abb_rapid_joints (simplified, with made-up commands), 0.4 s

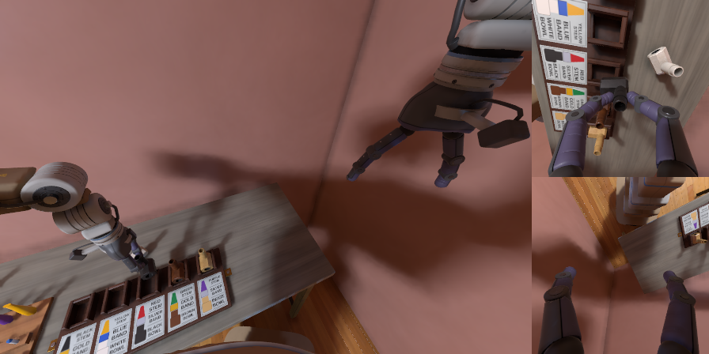R joints 151 17 -122 100 -72 55 75, 345 -193 448, 0 0 -100, 0 100 0, 126, tips 0 -74 146, 0 74 147. L joints 100 68 -122 122 -68 -9 1, 279 404 118, 1 0 -100, 77 64 1, 16, tips 0 17 146, 0 -16 147. Torso joints 639. Base. Head 6 43. Camera 98 10 655, 73 7 -68, 10 -99 0
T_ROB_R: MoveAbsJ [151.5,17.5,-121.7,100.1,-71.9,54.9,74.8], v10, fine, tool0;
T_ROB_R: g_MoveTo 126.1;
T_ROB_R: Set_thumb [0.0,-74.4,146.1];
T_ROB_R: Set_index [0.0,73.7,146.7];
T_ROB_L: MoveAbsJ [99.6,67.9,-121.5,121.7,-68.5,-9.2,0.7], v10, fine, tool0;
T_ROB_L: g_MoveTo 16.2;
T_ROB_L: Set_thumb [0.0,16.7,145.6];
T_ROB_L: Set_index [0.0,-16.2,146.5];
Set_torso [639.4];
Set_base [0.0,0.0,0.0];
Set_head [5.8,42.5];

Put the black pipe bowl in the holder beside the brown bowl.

T_ROB_R: MoveAbsJ [151.4,17.4,-121.7,100.0,-71.9,54.9,74.8], v10, fine, tool0;
T_ROB_R: Set_index [0.0,73.6,146.8];
T_ROB_L: MoveAbsJ [99.2,70.4,-122.0,128.3,-69.5,-11.9,-6.1], v80, fine, tool0;
T_ROB_L: g_MoveTo 1.2;
T_ROB_L: Set_thumb [0.0,10.1,143.3];
T_ROB_L: Set_index [0.0,-5.4,142.8];
